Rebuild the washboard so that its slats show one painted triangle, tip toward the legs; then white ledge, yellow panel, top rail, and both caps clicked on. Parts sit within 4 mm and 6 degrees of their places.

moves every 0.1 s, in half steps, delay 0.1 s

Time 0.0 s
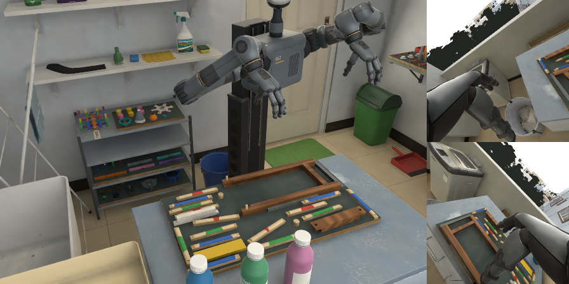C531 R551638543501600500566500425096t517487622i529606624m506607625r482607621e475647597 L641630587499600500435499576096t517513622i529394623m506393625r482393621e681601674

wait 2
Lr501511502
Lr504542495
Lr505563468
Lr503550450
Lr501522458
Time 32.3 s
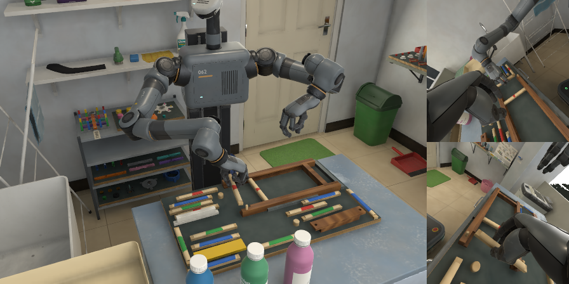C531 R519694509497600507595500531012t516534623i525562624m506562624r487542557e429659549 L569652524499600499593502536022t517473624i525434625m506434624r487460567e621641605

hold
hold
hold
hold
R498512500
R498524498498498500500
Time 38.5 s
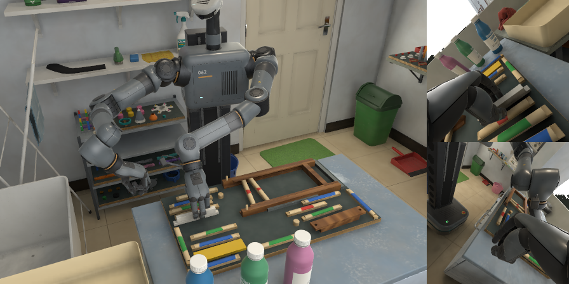C531 R438689493500600500593500538002t517538622i524557624m506557624r487541565e398648565 L486704481500600500464500593022t517473624i525434625m506434624r487460567e543646568

Rt500504499i500498499m500498499r500500497
Rm500497499r500500497
Rt500498501i500501501m500501501r500500502
Rt500500501i500500501m500501500r500500502 Lt500495500i500505500m500505500
Rt500503499i500498500m500499500r500501498
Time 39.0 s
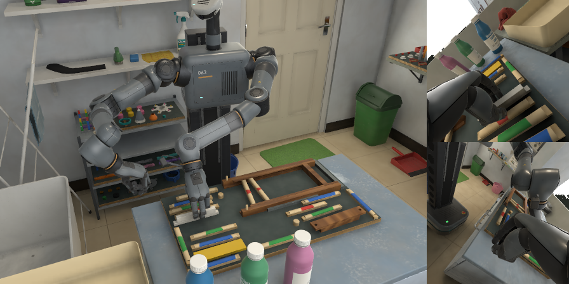C531 R438689493500600500593500538000t517540622i524555624m506556623r487540564e398649565 L486703481500600500464500593022t517473624i525434625m506434624r487460567e543646568

Rt500498501i500501500m500500501r500500501 L502498500t500495500i500505500m500505500e504490500
Rt500496501 Lt500496500i500505500m500505500
L508498497t500496500i500505500m500505500
L522500492t500499500i500501500m500501500e520490497
L535500485t500494498i500502499m500501499r500500499
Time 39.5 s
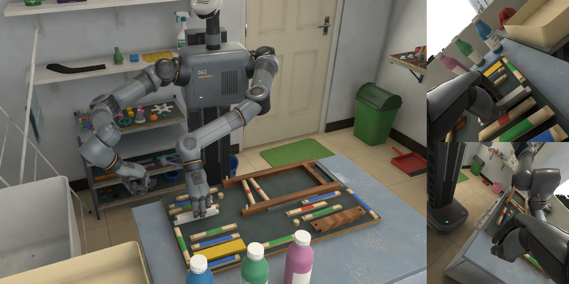C531 R438689493500600500593500538003t517537624i524557625m506557625r487540566e398648565 L487703481500600500464500593011t517468624i525441625m506441625r487460567e543645568

L541500483t501489496i500504498m500503497r500500497
L539500483t501487496i500506498m500505497
L535500483t501489497r500500497
L523500490m500506498r500500497
Lr500500497
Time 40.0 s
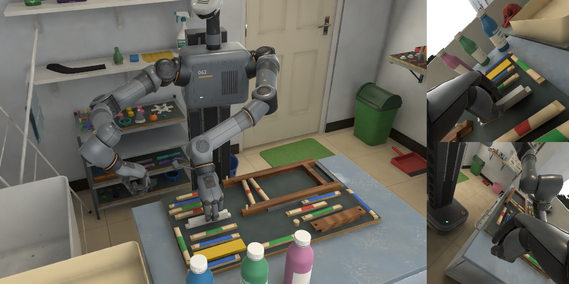C531 R438689493500600500593500538004t517537624i524557625m506557625r487540566e398648565 L496703477500600500464500593010t517466623i525440625m506440624r487460563e550644567

L502500500r500500497
hold
Lt502489497r500499497
Lt501494498i500503499m500503499r500500499
Lt499500500i500500501m500501500r500500501
Lt500501500i500499500m500499500
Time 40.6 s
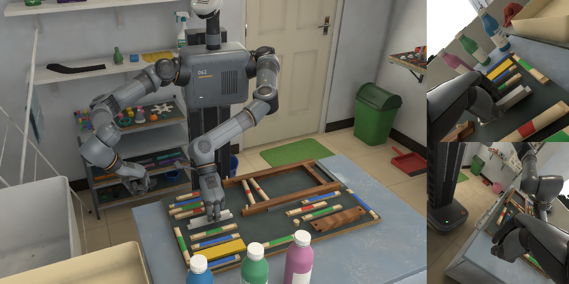C531 R438689493500600500593500538004t517537624i524557625m506557625r487540566e398648565 L498703476500600500464500593010t517467623i525441625m506440625r487459559e551644567

Lt500501500i500498500m500498500
Lt500502500i500498500m500497500
Lt500502500i500497500m500497500
Lt500504500i500495500m500496500r500501503
Lt500503500r500501505
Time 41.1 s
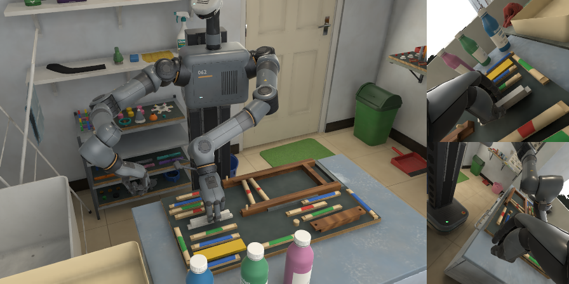C531 R438689493500600500593500538004t517537624i524557625m506557625r487540566e398648565 L498703476500600500464500593017t516470624i525437625m506437625r487459560e551644567

Lm500498500r500500505
hold
Lr500500502
hold
L500486502
L498464504
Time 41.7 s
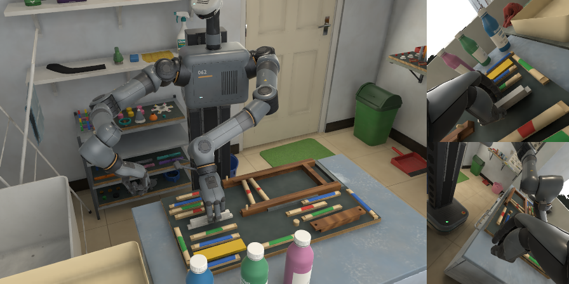C531 R438689493500600500593500538004t517537624i524557625m506557625r487540566e398648565 L498703476500600500464500593022t516473624i525434625m506434625r487460566e551644567

L483460519
L459474545498500500500
L438488563496500500500e498494498
L435496569498498498500e490496503
L444506558498498498500e482504503
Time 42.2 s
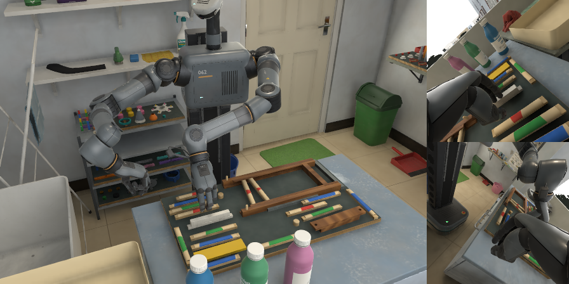C531 R438689493500600500593500538004t517537624i524557625m506557625r487540566e398648565 L490696485500600499464501593022t516473624i525434625m506434625r487460566e553641566

L463518539
L481520521
hold
hold
hold
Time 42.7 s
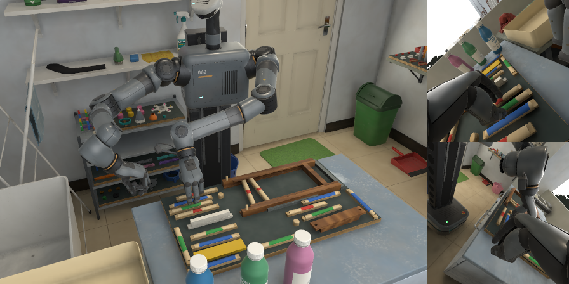C531 R438689493500600500593500538004t517537624i524557625m506557625r487540566e398648565 L481699494501600498463503593022t516473624i525434625m506434625r487460566e549643567

L500500500
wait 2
Lt501495500i499507500m500505500
hold
Lt500495500i499508499m500505500
Lt500495500m500505500
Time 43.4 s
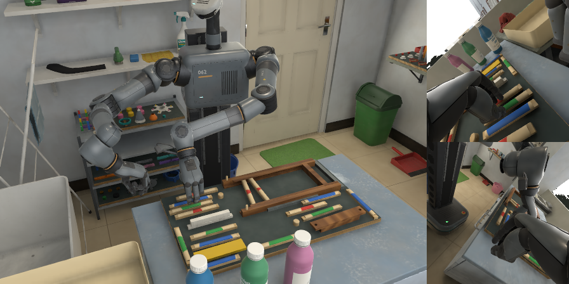C531 R438689493500600500593500538004t517537624i524557625m506557625r487540566e398648565 L481699494501600498463502593015t517469624i525439625m506438625r487460566e549643567

Lt500496500
Lt500498499i500502499m500502499
Lt501494498i500504499m500503498r500499498
Lt500499500i500499500m500501500r500499500
Lt500496499i500501500m500502500r500500499
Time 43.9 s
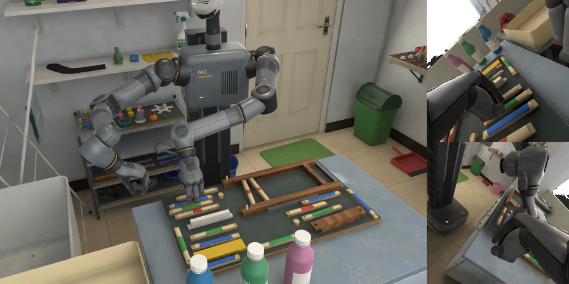C531 R438689493500600500593500538004t517537624i524557625m506557625r487540566e398648565 L481699494501600498463502593001t517462622i524445624m506444623r487459565e549643567

Lt500493498i500502499m500504499r500500497
L500506500t501492497i500504499m500504498r500500497
L500520500t500504502i500498501m500498501r500500502
L500528500
L502528500
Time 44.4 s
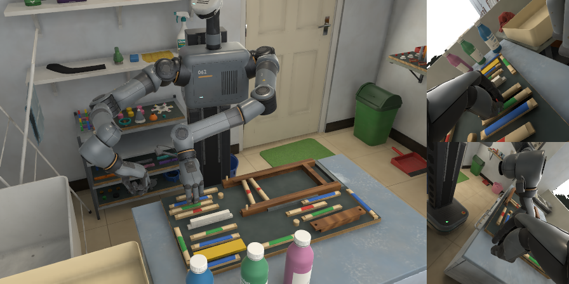C531 R438689493500600500593500538004t517537624i524557625m506557625r487540566e398648565 L481701494501600498463502593000t517458622i524445624m506447623r487459564e549644567

L499520508
L492508525m500499500
L490502527
L495502514
L500494502
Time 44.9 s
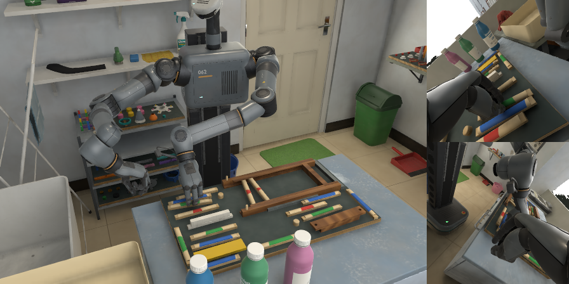C531 R438689493500600500593500538004t517537624i524557625m506557625r487540566e398648565 L480705497501600497463503593005t517464624i524443625m506442625r487459566e549646567

L504476496t500499499m500502499
L515468481502500502500e505478492
L531476460504500502500
L535490453t500501500
L526510466502500500500
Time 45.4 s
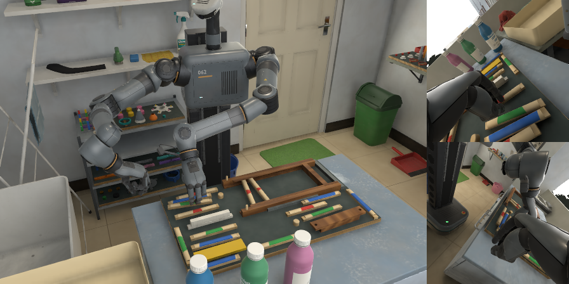C531 R438689493500600500593500538004t517537624i524557625m506557625r487540566e398648565 L484700492500600499463501593003t517463623i524443625m506443624r487459566e551643566

L513516481
hold
hold
hold
hold
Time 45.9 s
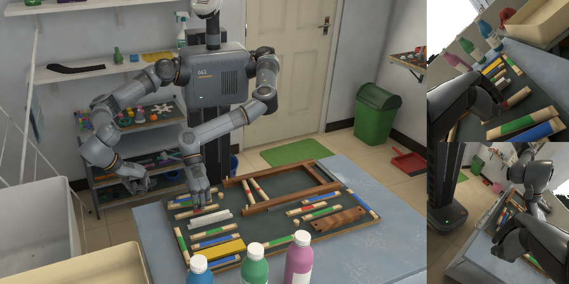C531 R438689493500600500593500538004t517537624i524557625m506557625r487540566e398648565 L486702488500600500463500593004t517464623i524443625m506443624r487459566e550644567

hold
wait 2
L500502500t500506500i501493500m500493500
Lt500509500i501490500m500491500
L500504500i501492500
L500504500
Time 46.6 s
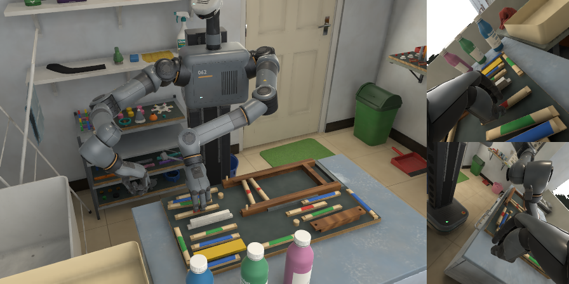C531 R438689493500600500593500538004t517537624i524557625m506557625r487540566e398648565 L486703488500600500463500593018t517470623i525436624m506436624r487459566e550644567

L502512502
L502522502500500502500
L500524500
L500522500
L500514502
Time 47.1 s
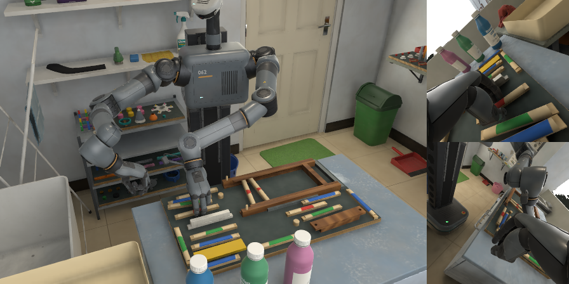C531 R438689493500600500593500538004t517537624i524557625m506557625r487540566e398648565 L486707488499600500463499593022t517473623i525434625m506434624r487459566e550646567

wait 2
Lt500501501
Lt500499501i500503500m500502500
L502504500t500497500i500505500m500504500
L502500500t500496500
Lt500495500i500505500m500504500
